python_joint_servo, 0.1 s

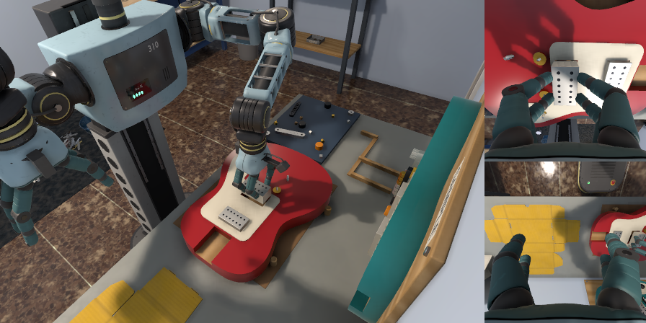R joints 0 109 28 113 -61 107 122, 354 -361 321, 0 0 -100, 0 100 0, 112, tips 19 -66 131, 19 66 131, -19 66 131, -19 -66 131. L joints 94 12 -100 86 -86 81 -17, 460 -13 87, 0 0 -100, -1 -100 0, 32, tips 18 23 130, 19 -24 131, -19 -24 131, -19 24 131. Torso joints 674. Base. Camera 776 -415 684, -47 53 -71, 80 60 -7
right.servo_j([0.000, 1.895, 0.496, 1.971, -1.058, 1.865, 2.132])
right.gripper.move(0.112)
right.move_thumb(0.019, -0.066, 0.131)
right.move_index(0.019, 0.066, 0.131)
right.move_middle(-0.019, 0.066, 0.131)
right.move_ring(-0.019, -0.066, 0.131)
left.servo_j([1.634, 0.217, -1.744, 1.503, -1.497, 1.416, -0.305])
left.gripper.move(0.032)
left.move_thumb(0.018, 0.023, 0.130)
left.move_index(0.019, -0.024, 0.131)
left.move_middle(-0.019, -0.024, 0.131)
left.move_ring(-0.019, 0.024, 0.131)
torso.move(0.674)
base.move(0.000, 0.000, 0.000)

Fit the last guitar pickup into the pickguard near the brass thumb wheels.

left.servo_j([1.628, 0.216, -1.748, 1.504, -1.502, 1.411, -0.301])
left.gripper.move(0.017)
left.move_thumb(0.018, 0.003, 0.123)
left.move_index(0.019, 0.007, 0.117)
left.move_middle(-0.019, 0.007, 0.117)
left.move_ring(-0.019, -0.007, 0.117)
